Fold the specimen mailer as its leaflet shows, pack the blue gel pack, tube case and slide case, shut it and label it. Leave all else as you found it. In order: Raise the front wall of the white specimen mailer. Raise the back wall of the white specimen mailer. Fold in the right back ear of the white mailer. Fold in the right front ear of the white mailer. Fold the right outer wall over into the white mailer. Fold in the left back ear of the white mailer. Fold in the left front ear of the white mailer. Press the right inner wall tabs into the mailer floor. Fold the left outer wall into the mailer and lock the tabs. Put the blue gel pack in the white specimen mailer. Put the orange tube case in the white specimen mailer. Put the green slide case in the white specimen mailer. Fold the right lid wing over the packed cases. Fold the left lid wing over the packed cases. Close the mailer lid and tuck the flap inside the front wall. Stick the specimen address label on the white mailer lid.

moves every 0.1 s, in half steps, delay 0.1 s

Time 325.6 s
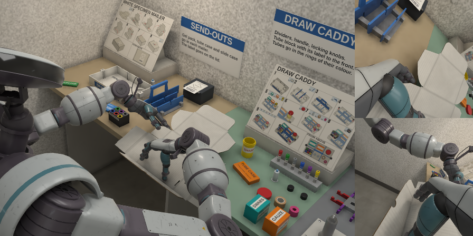C535 R497776563478598502431483570110t522493653i530623654m506623655e543730435 L503763612562532428460434436082t521494654i530391654m506390654e367745565

R500498500t499500500i500501500m500501500 L532500449
R500474500t499496499i500503500m500505500e509484501 L522500466
R503450502501500498500t499494499i500505500m500507500 L508500486
R527454504506500485500t500495499i500505499
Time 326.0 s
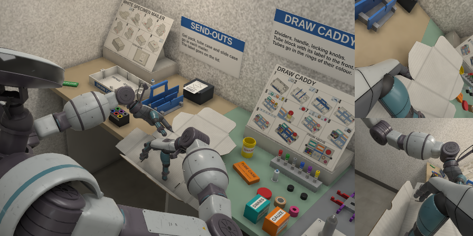C535 R497775563478597502431483570112t521492653i530625654m506625655e544729435 L509764602562532428460434436082t521494654i530391654m506390654e368747563

R554484506511502474500
R571498509513502466500
R571500509514500464500
R568502510514500464500 Li499500500
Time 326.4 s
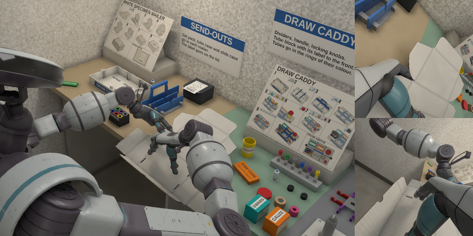C535 R507769564494599509429490570119t521487652i530627655m506630655e548723434 L509763602562532428460434436083t521494654i530391654m506390654e368747563

R563508511512502468500e514478487
R544520512509500480500e505490496
R525532512505500491500e496506502
R511536509
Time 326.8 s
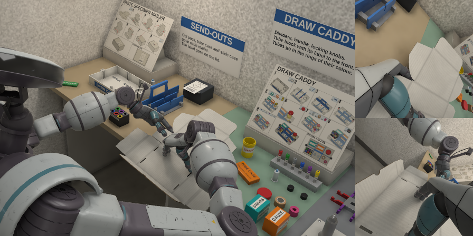C535 R521771567516597517428500570119t521487652i530626655m506630655e550719432 L509763602562532428460434436083t521494653i529390654m506390654e368747563

R505530503m499499500 Li501501501
R502528501
R501534498i500504499
R501530498t501500500 Li502504500m500500501
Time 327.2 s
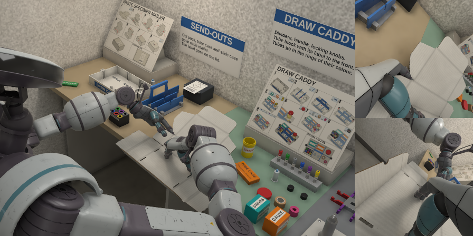C535 R522775568516597519428499570119t521486652i529627655m506630654e549721432 L509764602561532428460434436084t521494653i529387655m506390654e368747563

Ri501504498 L502498501501500498500i502505500
Ri502503499 Li502505500
hold
Ri502503499 Li501502500
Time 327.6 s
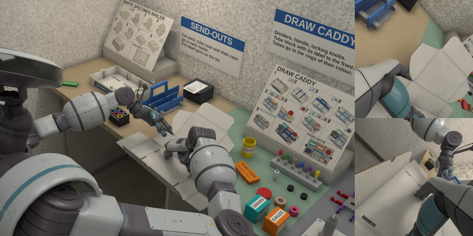C535 R523776568516597519429499570119t520486652i528630653m506630654e549722431 L509764601562532428460434437084t521494653i530389655m506390655e368747563

Rt502505502i501498501m500499501 L503500495509508496500t500496500i501500500
Rt502508502i501496501m500497500 L503502488519514491500i500499500
L496502484526514483500
Rt501506502i501496501m500499500 L491502483531512479500i500505501m500501500
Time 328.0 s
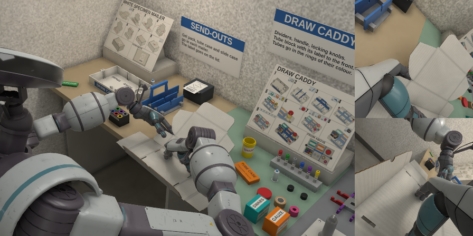C535 R522776568517597519429499570119t520487652i528630653m505629654e549722432 L509764600559535427455439435082t521491653i530386654m506390655e367748563

Rt501504502 L488502484535510476500t501489500i500512501m500505499
Rt501502502i502496502 L488504484534508474500t501476498i500521500m500509498
Rt502502501i502497502m501501501 L488508484535508472500t502470496i501524499m500511498
Rt502502501m500501500 L490510485536508470500t499508500i501502500m500500501
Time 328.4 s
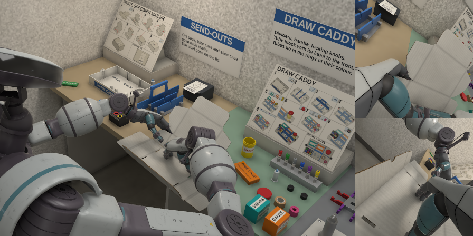C535 R522776568517597519429499570119t520487652i528631653m505628654e549722431 L506764598561541432442464426066t522481653i529393655m506395654e360753558

Ri501498501m500501500 L492512486537508468500t499519501i501495500m500496501
Rt502502501 L491516488535508467500t499514502i501499500m500503501
Ri501499500 L493516484533504468500t500505500i501502500m500503500
L495518481528500468500t500502500i501501500m500501500
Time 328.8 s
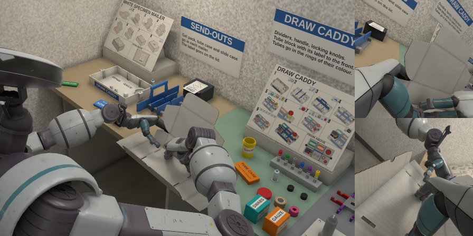C535 R522776568517597519429499570119t520486652i528630653m506628654e549722431 L504766596567544440434499425068t521485653i529396654m506396654e354760549

L495520481528504468500i501500500
Rt502502501m500501500 L497520485529508471500t500501500i501501500m500499500
Rt502503501 L500518488527506474500
Rt502504501i502496501 L502520489524504479500
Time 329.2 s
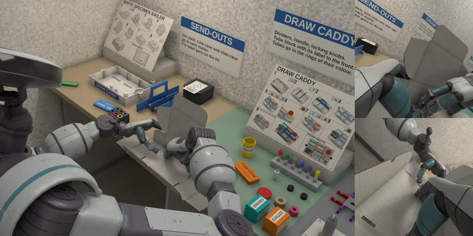C535 R522776568517597519429499570119t520486652i528631653m505629654e549722431 L502769593575539447435529429069t521486653i530396654m506398654e355770536

Ri502497501 L502520492514502487500
Rt502503501 L503522495i500502501
Rt502502501i502498501 L503522499m500499500
Rt502501501 L503524499t498501500
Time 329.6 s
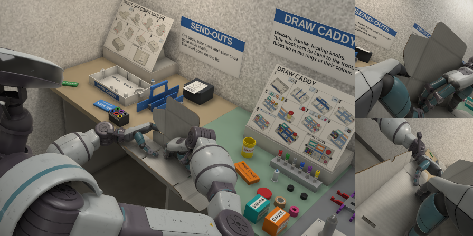C535 R522776568516597519429499570119t520487652i528631653m505629654e549722431 L502771592579536450438543434067t523485653i530397655m506398655e360775529

L503522499t496502500i500502500
L504518498502500501500t494504500
Lt492505500
Lt490506500
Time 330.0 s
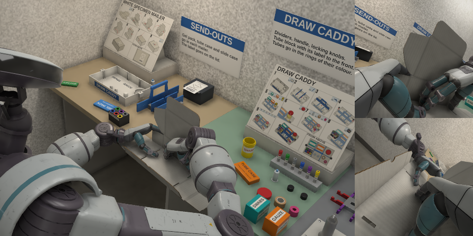C535 R522776568517597519429499570119t519486652i528631653m505629654e549722432 L502773592578536449438543434064t527483653i530398655m506398654e361775529

Rt502501500 Lt489506499i499501499
R505520507496496500500 L506516501t488507499
R511520513496494500500t502502501 L510516506502496501500t487508499m500501500
R515520518498494499500t501506502i501495502m500499500 L513516510502494501500t486508499
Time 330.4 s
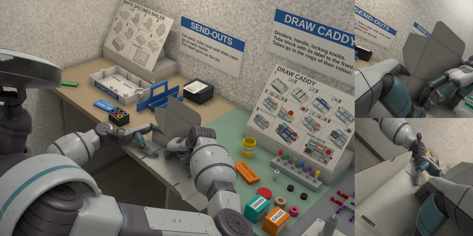C535 R523776569516597518428499569119t521485651i529631653m506629654e549721432 L502773593578536449438542434066t527484653i529399654m506398654e361775529

R517520519498494499500 L514518513503492499500t485506499
R514520515t499507502 Lt484504499
R510520511 L509520505t482502499i501500501
Lt481501499i501499501
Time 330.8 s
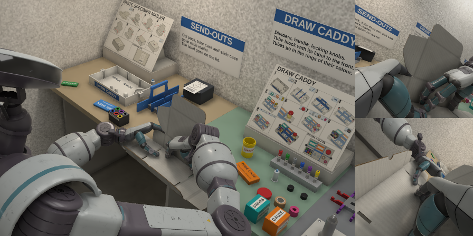C535 R525776571515597519425499566119t522486652i531631653m506629654e548721435 L504772594580536452440541432070t527489653i529399654m506398655e362775529

Rt499505501i499496501 Lt480501498
Lt485500499i501501500
R504516505t499504501 Lt492495500i500504500m500502500
R500500500 L504518500510498494500t494490500i500506500m500503500
R496478491t499508502i499494502m500495500 L504516498515498490500t495489499i500507499m500503499
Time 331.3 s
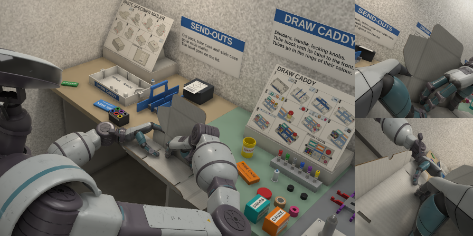C535 R525776571516597519425499566119t522486652i530631653m506629654e548721436 L504772594580536452440541431069t527488653i530398655m506399655e361775529

R495452474t500511503i500492503m500493501e521474475 L502512497514498487500t494495499i500504499
R499436453498502499500t500519504i500488504m500490501 L500508493514500487500i500504500m500502500
R510444427493510500500t501529503i500481503m500488500 Lt494504500i500501500
R520458410486516501500t500497499i500500499m500499500 Lt495506500
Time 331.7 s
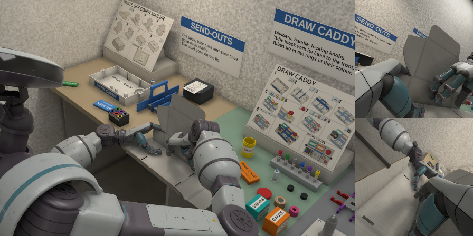C535 R524767566517597518426500567104t521498655i530623656m506622655e552717430 L504772595583534455444551435054t527477653i530402654m506402654e365778525

R528464405483520502500t500492497i500504497m500499499 Li500501500m500499500
R528466408483522502500t499490497i500508496m500498500e527462430 L502516497500500500500t495507500
R531472416483524506500t500503498m500492500e522466434 Lt495508500i500500501
R537480429481526512500t500508499i500497498m500490500e516476445 Lt495508501
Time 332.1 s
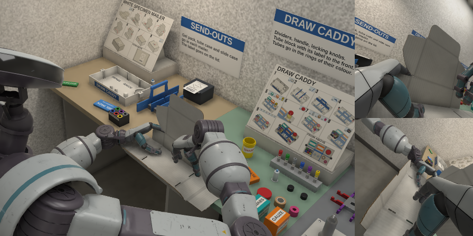C535 R529759545518598506436507576095t522501654i529616656m506617654e558710414 L504772595583534456444552435055t527477652i530402654m506402654e366778524

R541494450481532524500t500510500i500493500m500489500e508492458
R537502473487532527500t500510500i500490500m500489500e502500473 Li500501500
R518504492493518517500t500511500i500489500m500489500
R504504500t500509500i500489500m500489500
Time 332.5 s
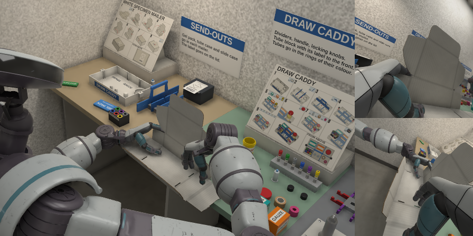C535 R536756533504600492453509588075t522511653i529610655m506604655e560707405 L504772595583534456444552435056t527477653i530400655m506401654e366778524

Rt500509500i500489500m500489500
R501502503t500509500i500489500m500489500 L501502503500500500500
Rt500509500i500489500m500489500
Rt500509500i500489500m500495500 Lt495507500
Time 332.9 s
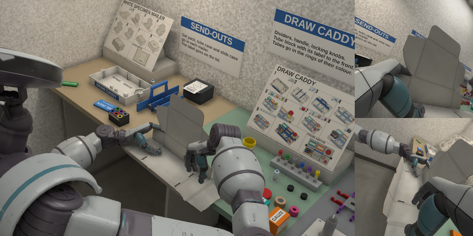C535 R536756533502600491454509589050t522522653i529596655m506590655e560707405 L504771595583534455444552435057t527479653i530400655m506401654e366778525

Rt500502499i500497499m500498499 L499508497
Rt501516496i500489498m500493498
Rt502528491i500482495m500488496
Rt503532490i500479494m500487496
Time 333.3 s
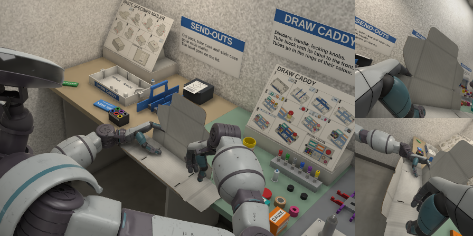C535 R536756533502600491454509588033t522531652i529586654m506584654e560707405 L504771595583533455444552435060t527481653i530401655m506401654e366778525

R500502500i500485496m500493498
R501502498t498480507i501512504m500509503 L499510497
R503506499498502503500m500511504 L500516496
R511510497497510510500 L501520494
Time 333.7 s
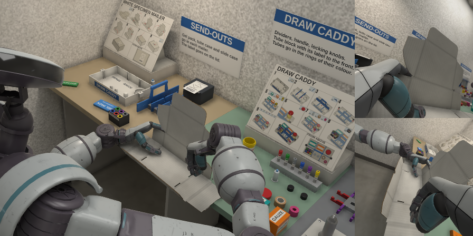C535 R536756533502600491454509588000t523554647i530572651m506574651e560707405 L504771595583533455444552435060t527482653i530401655m506401654e366778525

R527512490492524521500i500504501 L501520494
R541512482489534531500
R546512481487540534500 L503518495
R545514482486540536500
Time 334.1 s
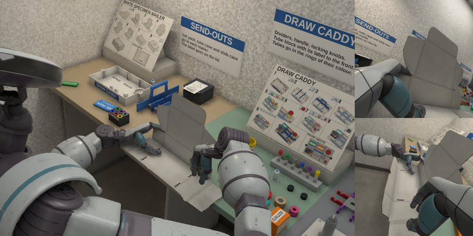C535 R540758530486598487467508594029t521533653i530583654m506583654e560709402 L504772595583533455444552435059t528480653i530400655m506401654e366778524

R543512490486540536500
R541514496489540535500
R539518504500542532500e495514469
R537518512512546528500
